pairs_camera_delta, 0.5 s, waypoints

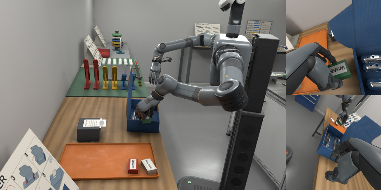R 89 -91 1690, -9 97 24, -22 22 -95, 35, tips 17 21 124, 26 72 125, 6 72 124, -15 72 121. L 8 112 1242, 0 80 60, 93 -22 29, 25, tips 17 -14 124, 25 -66 125, 6 -45 64, -14 -42 56. Base. Camera 693, 5 -93 -37

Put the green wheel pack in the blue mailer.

R: position x=+0 y=+0 z=+0 rotation rx=+0.1 ry=+0.1 rz=+0.1 thumb thumb_x=+0 thumb_y=+0 thumb_z=+0 index index_x=+0 index_y=+1 index_z=+0 middle middle_x=+0 middle_y=+0 middle_z=+0 ring ring_x=+0 ring_y=+1 ring_z=+0 | L: position x=-1 y=-68 z=+181 rotation rx=-1.4 ry=+8.3 rz=+8.8 grip=-15 thumb thumb_x=+3 thumb_y=-17 thumb_z=-2 index index_x=-1 index_y=+17 index_z=-6 middle middle_x=+0 middle_y=+0 middle_z=+0 ring ring_x=+0 ring_y=+0 ring_z=+0 | base forward=+0 left=+0 turn_left=+0.0
